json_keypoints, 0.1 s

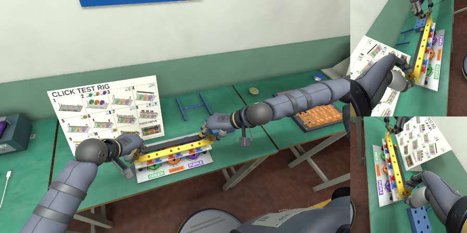R 435 12 149, 1 1 -100, 65 76 1, 19, tips 15 29 124, 24 63 125, 6 62 125, -10 43 56, -22 42 51. L 436 312 151, 1 -1 -100, -64 77 -2, 19, tips 15 -28 124, 24 -62 125, 6 -63 125, -10 -42 56, -22 -41 51. Base. Camera 149 280 742, 57 -21 -79, -29 -96 5
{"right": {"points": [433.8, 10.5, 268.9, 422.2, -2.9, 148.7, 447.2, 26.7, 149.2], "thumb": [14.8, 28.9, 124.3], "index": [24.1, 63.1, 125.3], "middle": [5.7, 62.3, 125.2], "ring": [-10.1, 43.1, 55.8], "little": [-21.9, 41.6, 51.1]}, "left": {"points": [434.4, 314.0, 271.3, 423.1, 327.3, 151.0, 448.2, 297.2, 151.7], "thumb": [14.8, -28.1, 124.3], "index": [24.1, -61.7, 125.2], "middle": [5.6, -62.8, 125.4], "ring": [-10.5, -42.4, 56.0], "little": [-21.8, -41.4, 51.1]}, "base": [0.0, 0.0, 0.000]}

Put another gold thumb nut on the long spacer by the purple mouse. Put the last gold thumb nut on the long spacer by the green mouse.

{"right": {"points": [433.5, 10.2, 264.4, 426.8, 2.6, 144.2, 442.2, 20.8, 144.6], "thumb": [16.8, 50.6, 117.3], "index": [22.2, 52.2, 122.0], "middle": [5.8, 52.8, 121.3], "ring": [-10.0, 42.7, 55.8], "little": [-21.4, 41.5, 51.3]}, "left": {"points": [434.3, 313.9, 265.9, 427.9, 321.3, 145.7, 443.1, 303.0, 146.1], "thumb": [15.9, -43.3, 120.3], "index": [22.9, -55.5, 123.2], "middle": [5.8, -54.2, 121.8], "ring": [-10.2, -42.2, 56.2], "little": [-21.4, -41.3, 51.2]}, "base": [0.1, 0.0, 0.000]}
